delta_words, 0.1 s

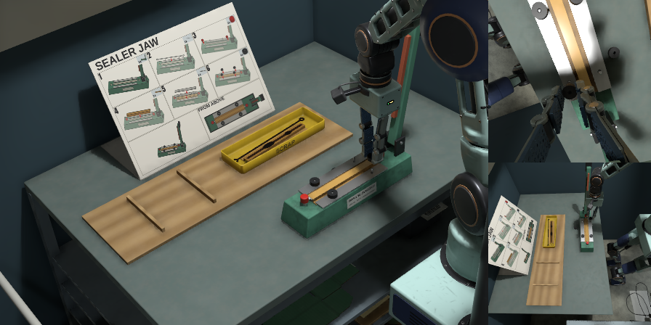R 201 1028 1335, 0 100 1, -54 -1 84, 21. Base. Camera 1151, -5 61 79, 100 8 0

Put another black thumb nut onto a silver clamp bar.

R right 1 down 5 away 1 close 10 B500500500
